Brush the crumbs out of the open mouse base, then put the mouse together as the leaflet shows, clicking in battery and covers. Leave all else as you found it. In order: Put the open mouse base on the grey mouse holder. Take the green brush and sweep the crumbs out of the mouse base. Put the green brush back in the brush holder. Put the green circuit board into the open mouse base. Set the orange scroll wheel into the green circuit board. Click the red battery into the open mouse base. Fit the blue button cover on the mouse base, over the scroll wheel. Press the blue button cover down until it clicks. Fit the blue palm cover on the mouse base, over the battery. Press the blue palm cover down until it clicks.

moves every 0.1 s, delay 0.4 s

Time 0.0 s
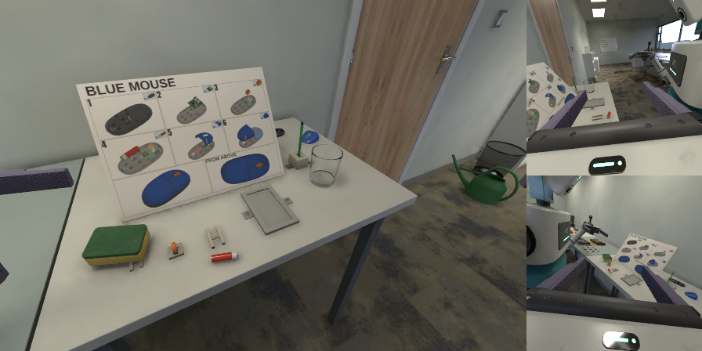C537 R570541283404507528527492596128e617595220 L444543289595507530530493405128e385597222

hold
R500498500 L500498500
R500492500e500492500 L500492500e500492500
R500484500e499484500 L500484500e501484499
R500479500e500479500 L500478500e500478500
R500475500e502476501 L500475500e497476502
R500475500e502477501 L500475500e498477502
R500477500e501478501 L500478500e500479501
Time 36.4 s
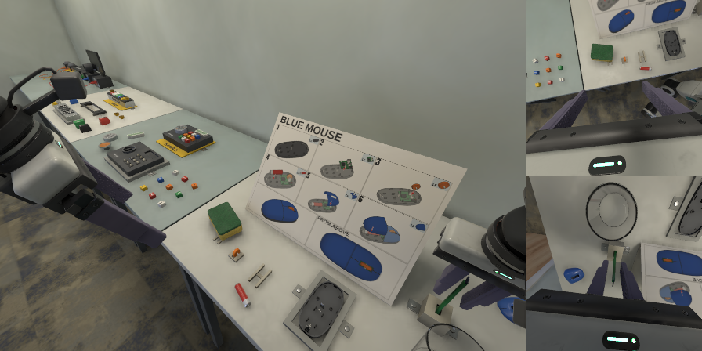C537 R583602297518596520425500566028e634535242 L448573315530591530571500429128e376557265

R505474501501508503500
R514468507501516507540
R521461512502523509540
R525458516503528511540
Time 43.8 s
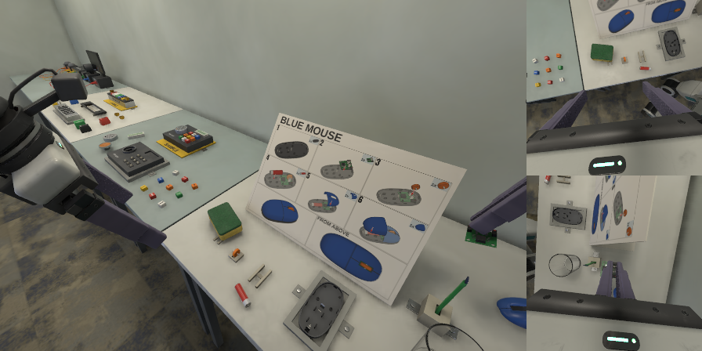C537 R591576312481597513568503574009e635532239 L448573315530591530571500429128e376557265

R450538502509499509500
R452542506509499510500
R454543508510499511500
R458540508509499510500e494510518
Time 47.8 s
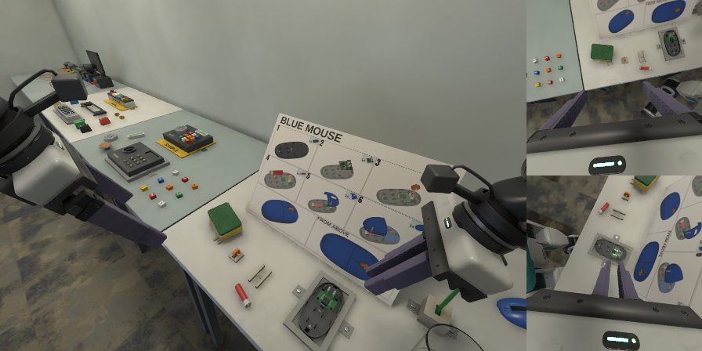C537 R547591297461591511540506592020e633534245 L448573315530591530571500429128e376557265

R553507509498492513500e505513481 L530534512500499500460
R551516511499496513500e503510486 L534539513500498500460
R550522510501499510500 L535541514500498500460
R551526508502501505500 L536542515500499500460
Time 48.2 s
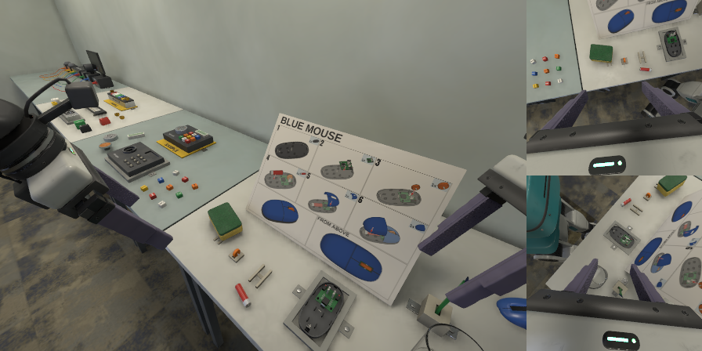C537 R567579294454589495514513598074e636534236 L451577317530591530571500430114e377558266

R551528505502503500500 L536542515501499500460
R551530503502504495500 L534541514501498500474
R552532500503506491500 L528536512
R552533498504507488500 L520528510
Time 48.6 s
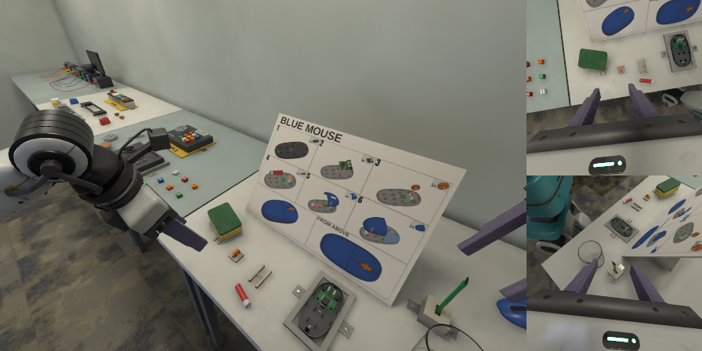C537 R589586298439579492506514599074e637539229 L466594323529591530573500431054e385567273

R551533497504507485500 L510515506
R548531496503508484500 L503505501
R539525496502507486500
R527517497501505490500
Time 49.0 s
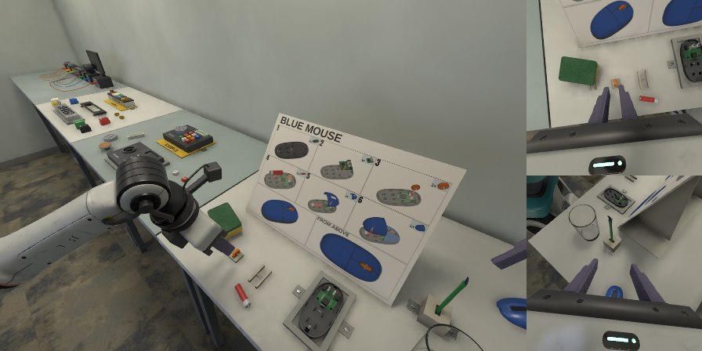C537 R612600299445584500514509599074e638541225 L480611328528591531574500433021e396576278

R513508499501503494500
R504502500
hold
hold
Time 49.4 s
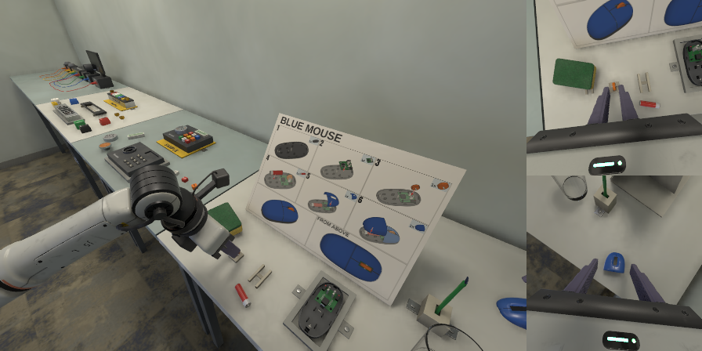C537 R631612297464593508525501597074e638543219 L482614329528591531574500433021e398578278

L502507503500499500500
L504514505
L504514504
L503510503
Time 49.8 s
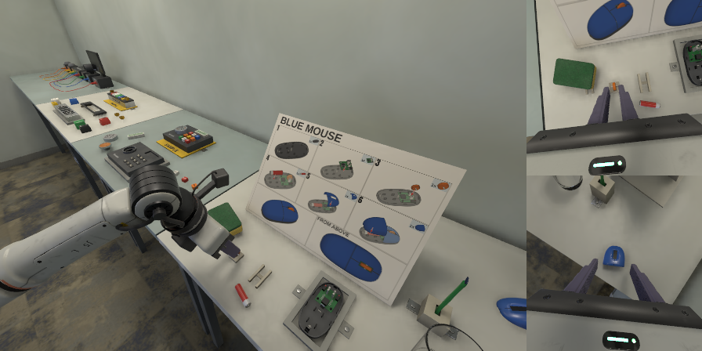C537 R633613297467594510527500596074e638543218 L482614329528591531574500433021e398578278

L502505502
L501502500
hold
hold
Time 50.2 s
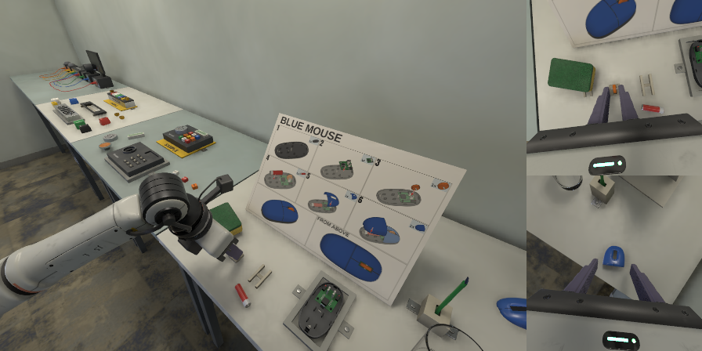C537 R633613297467594510527500596074e638543217 L483619331528591532575500433021e400580278

L499499500500500499479
hold
L500500500
hold
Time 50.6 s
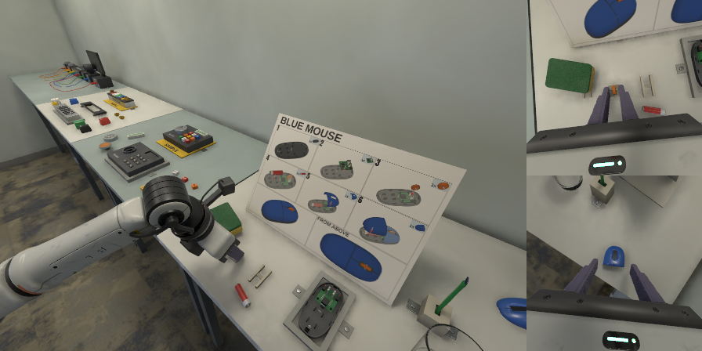C537 R633613297467594510527500596074e638543218 L483620331528591532574500433021e400581278

hold
hold
hold
hold
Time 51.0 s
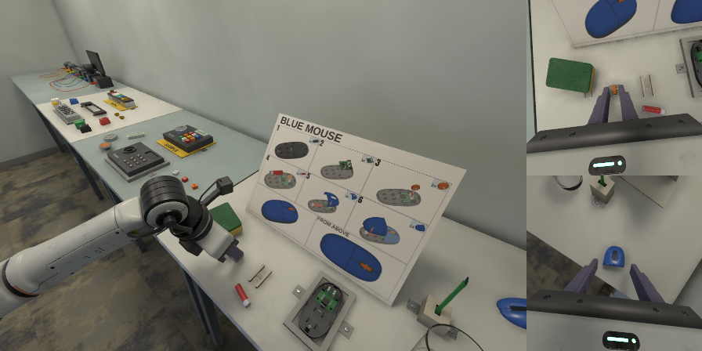C537 R633613297467594510527500596074e638543218 L483620331529590532574500433013e400581277

L500493500
L503486499
L516481493
L530481485
L543484479
L552489475
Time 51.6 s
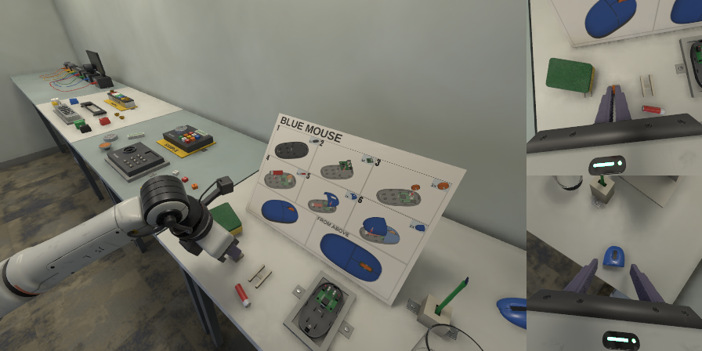C537 R633613297467594510527500596074e638543218 L483619331529590532574500433006e400580278

L555493473
L555495473
L555498473e551496512
L554501474e547489511
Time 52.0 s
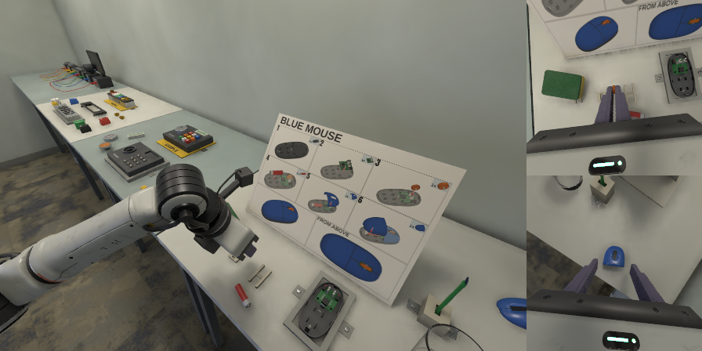C537 R633613297467594509527500596074e638543218 L495611325529590532574500433006e410579284

L544507479e537493505
L531511485
L516508491
L505502497
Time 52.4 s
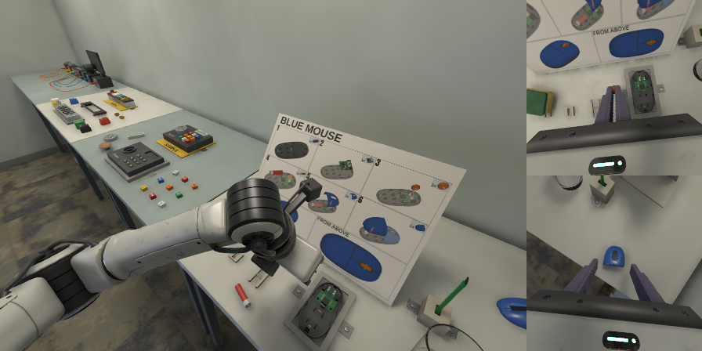C537 R633613297467594509527500596074e638543218 L520608313528591532575500433006e432578291

hold
hold
L500504500
L501506500
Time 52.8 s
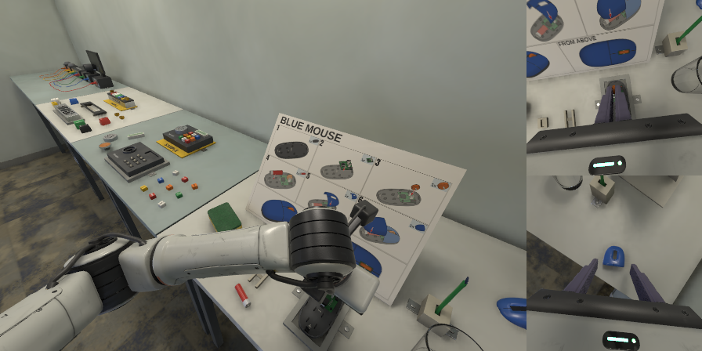C537 R633613297467594510527500596074e638543218 L534612306528590532575500433006e445577292

L500507500
L500507500
L500507500
L500505500
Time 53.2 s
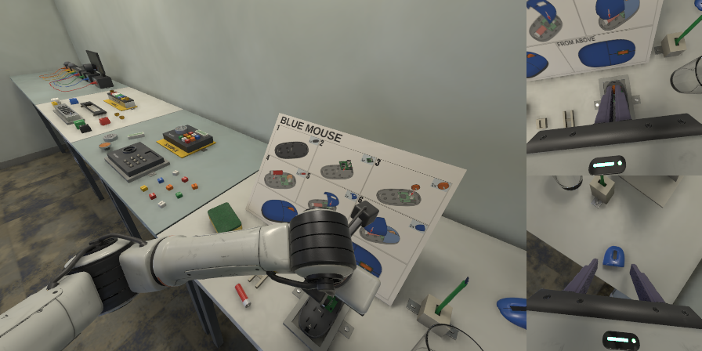C537 R633613297467594510527500596074e638543218 L535612306529590532574500433006e445577292

L500504500
L500503500
hold
hold
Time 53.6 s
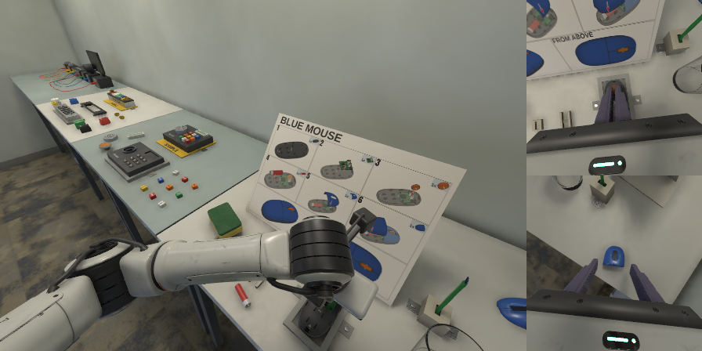C537 R633613297467594510527500596074e638543218 L535615306529590532574500433006e445579291

L500501500500500500510
L500501500500500500509
hold
hold
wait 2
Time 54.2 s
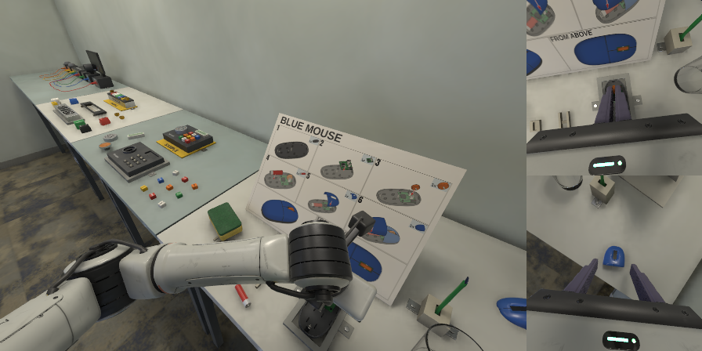C537 R633613297467594510527500596074e638543218 L535616306529590532574500433006e444579291

hold
hold
hold
hold
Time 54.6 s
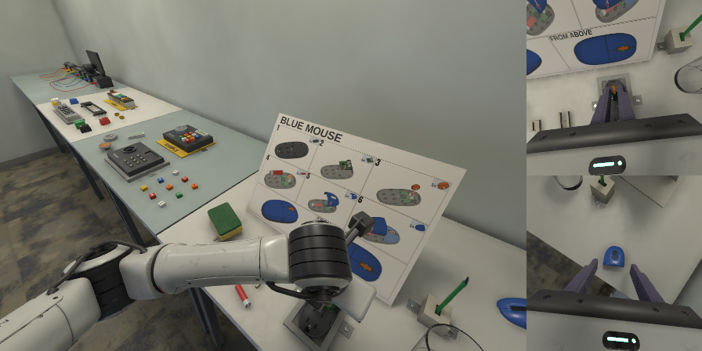C537 R633613297467594510527500596074e638543218 L535617306529590532574500433015e444579291

hold
hold
L500499500
L500494500
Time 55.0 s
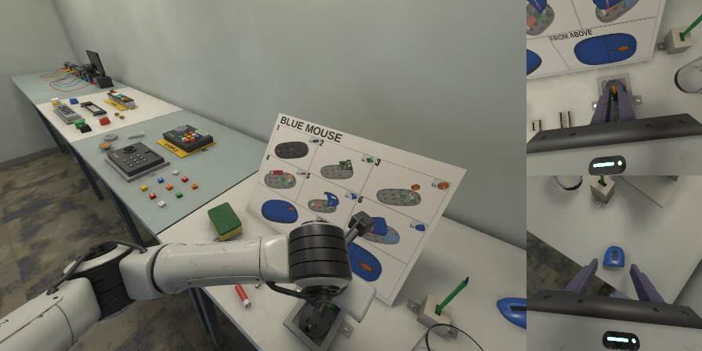C537 R633613297467594510527500596074e638543218 L535617306529590532574500433015e444579291

L498489500500499500500
L488486500500490500500e498487507
L477485501499480500512e494478511
L468489501499473501500e492473512
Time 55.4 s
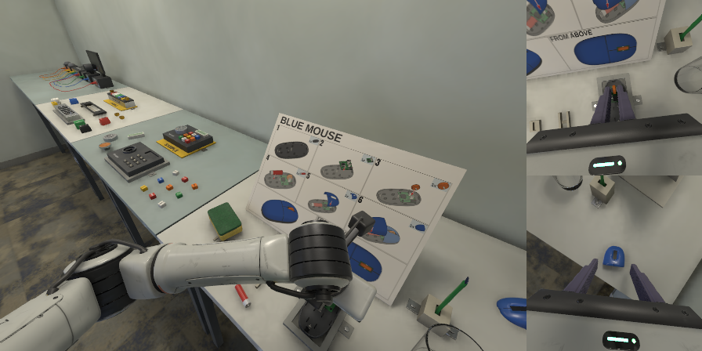C537 R633613297467594510527500596074e638543218 L535616306529590532574500433015e444579291

L463493500499469501500e491471511
L462495500499467500500e491471510
L461496500499467500500e491469509
L460498499499467501500e492470507
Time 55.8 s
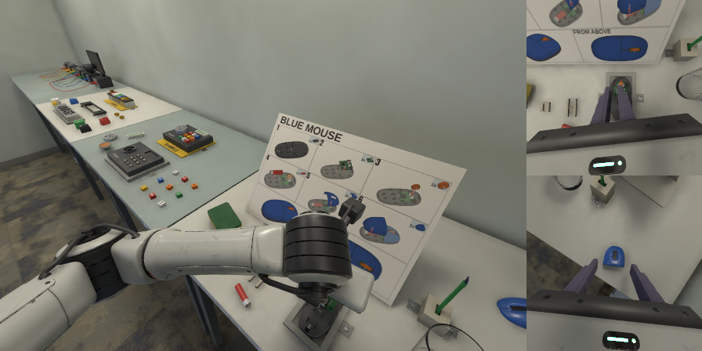C537 R633613297467594509527500596074e638543218 L528610306522590536587499450015e443573294

L461500498499467501500e493472505
L461504499499467500500e491473503
L462509499499468500500e489475502
L470516500499475500500e490481501
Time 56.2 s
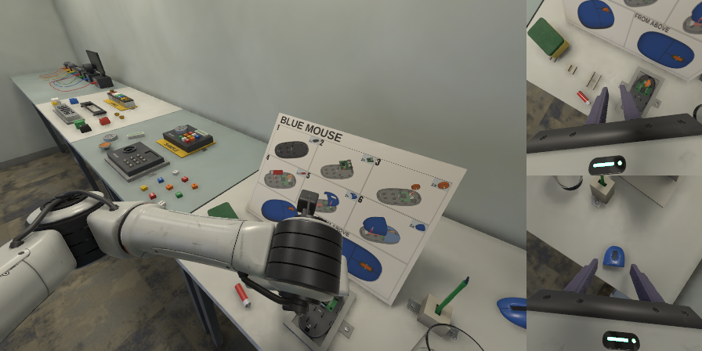C537 R633613297467594509527500596074e638543218 L511608306502591542600499497027e438560299

L480521501499484500500e495487500
R500500500 L490514501499492500500e497492500
L497505500
hold
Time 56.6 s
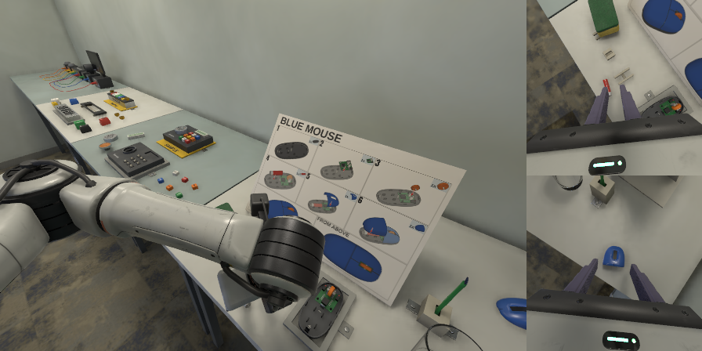C537 R633613297467594509527500596074e638543218 L494611306483591537590499544027e434549300

hold
hold
hold
hold
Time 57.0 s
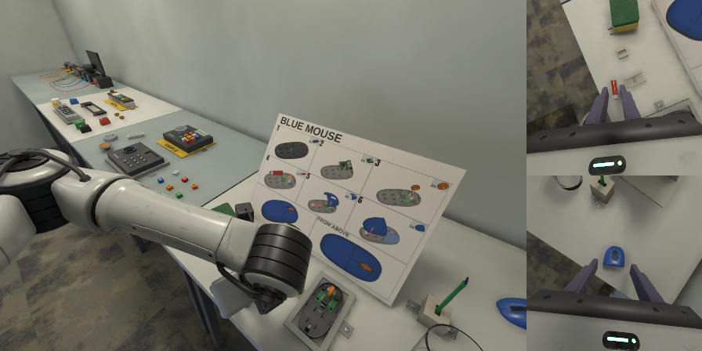C537 R633613297467594510527500596074e638543218 L490616306479592534585500553027e432545300

hold
hold
hold
hold
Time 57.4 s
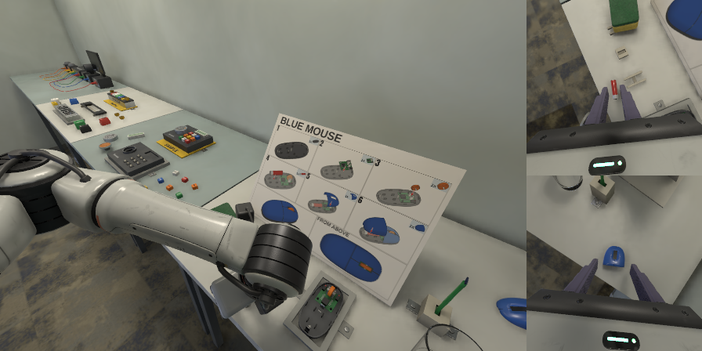C537 R633613297467594510527500596074e638543218 L490616306479592534585500553027e432545300

hold
L499508503
L497515506
L496515506
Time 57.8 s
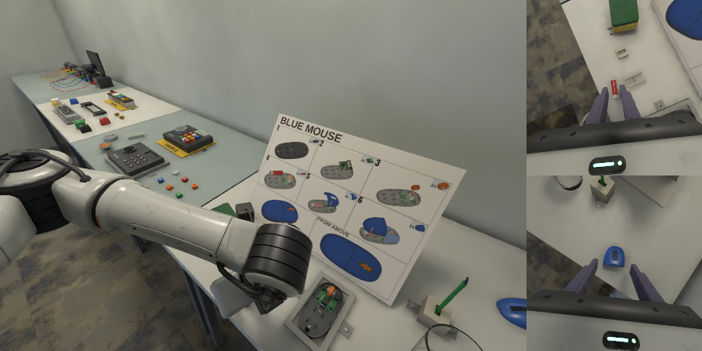C537 R633613297467594510527500596074e638543218 L490616306479592534585500553027e432545300

L497511504
hold
hold
L500500500
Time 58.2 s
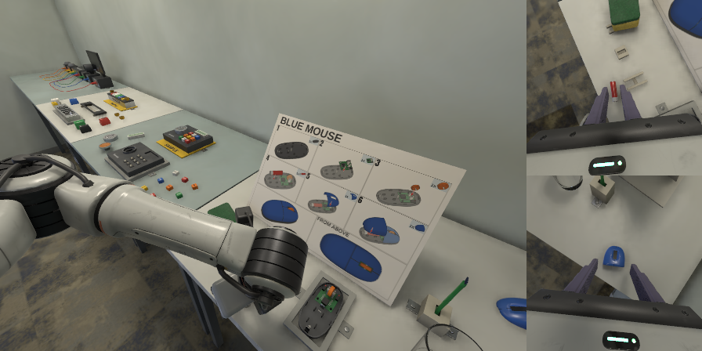C537 R633613297467594510527500596074e638543217 L489620308479592534585500553027e431547300

hold
L500500500500500500473
hold
hold
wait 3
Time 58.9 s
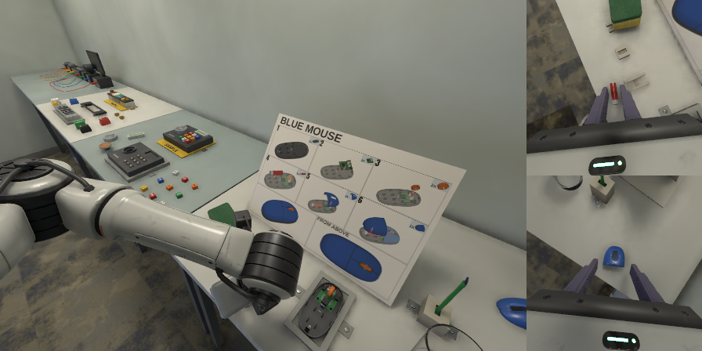C537 R633613297467594510527500596074e638543218 L489622308479592534585500553027e430548300

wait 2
L500496500
L502492500500501500500
L510489498500509500500
L520487495500519500500
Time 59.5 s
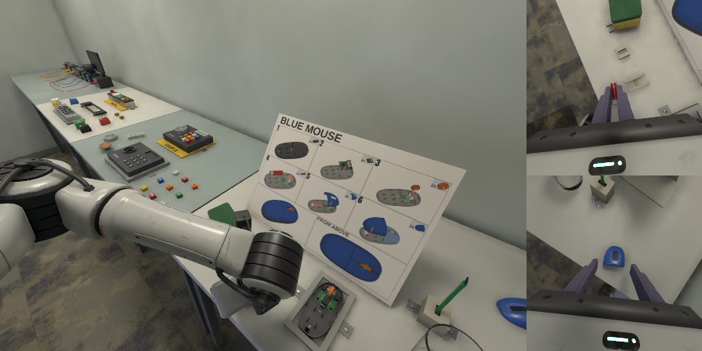C537 R633613297467594510527500596074e638543218 L489622308479592534585500553013e430548300

L527489493500527500500
L531492492500531500500
L532495491500532500500
L532496491500532499500e504491500
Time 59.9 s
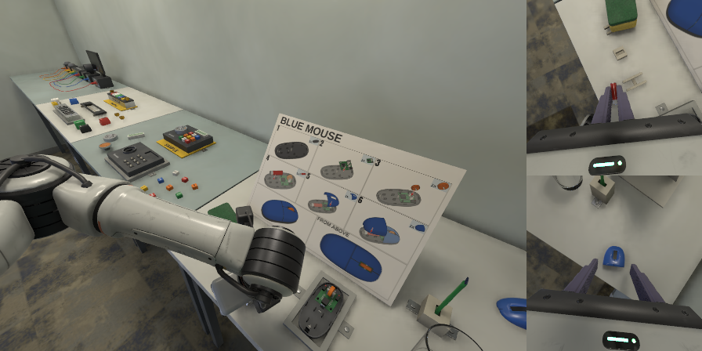C537 R633613297467594510527500596074e638543217 L491619308481592535588500548013e431547300

L532497491500532499500
L532497490500532500500
L533498490500532500500
L531500490500531499500
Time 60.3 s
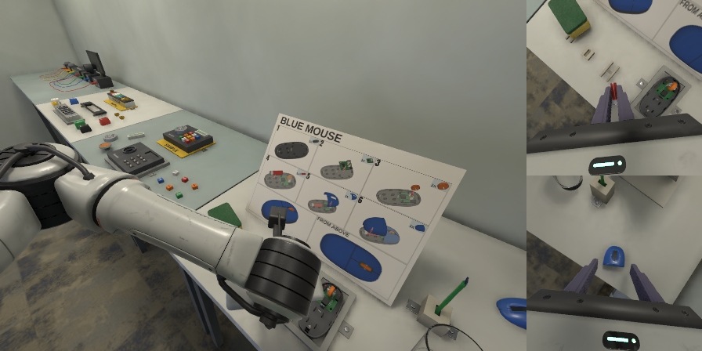C537 R633613297467594510527500596074e638543218 L503615304497592540600500505013e434543301

L525503491500526499500
L518506492500519500500
L510504496500511500500
L504501499
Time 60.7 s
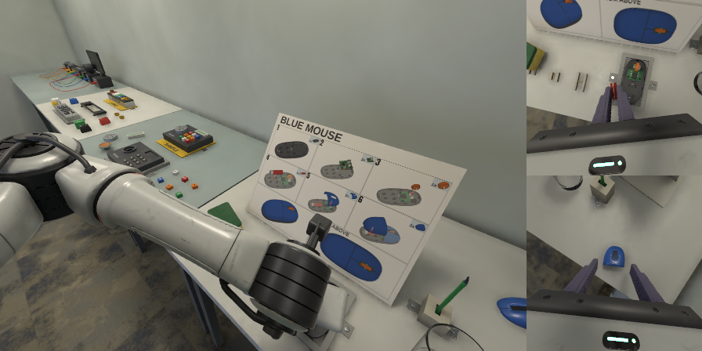C537 R633613297467594510527500596074e638543218 L518614300517592537590501457013e437540301

L500500500
hold
hold
L500502500499499500500
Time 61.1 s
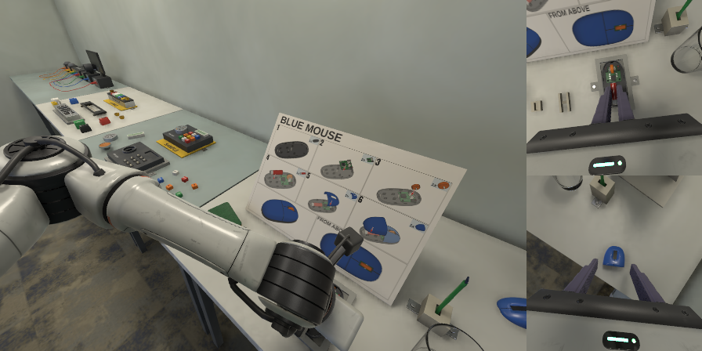C537 R633613297467594510527500596074e638543217 L526616297527591530574500432013e438541301

L500504500
L500505500
L500506500
L500506500
L500505500
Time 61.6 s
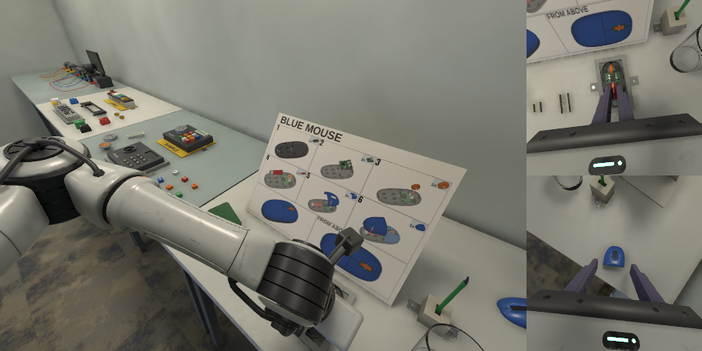C537 R633613297467594510527500596074e638543218 L526616297527592530574500433013e438542301

L500505500
L500507500
L500508500e502500500
L500510500
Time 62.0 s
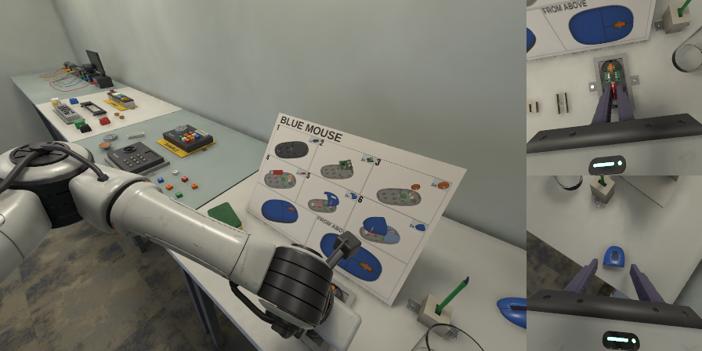C537 R633613297467594510527500596074e638543217 L526618297527592529574500433013e438543301

L500511500
L500511500
L500500500
hold
